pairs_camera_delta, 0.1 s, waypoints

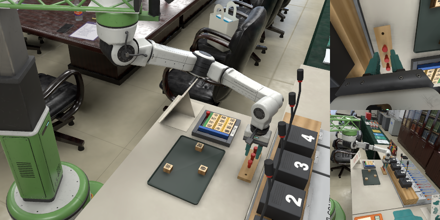R 353 175 1345, -3 79 61, -90 -28 32, 32. Base. Camera 1042, 3 -80 -61

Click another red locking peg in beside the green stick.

position x=+0 y=+5 z=+3 rotation rx=-0.4 ry=+0.5 rz=+0.2 | base forward=+0 left=-1 turn_left=+0.0
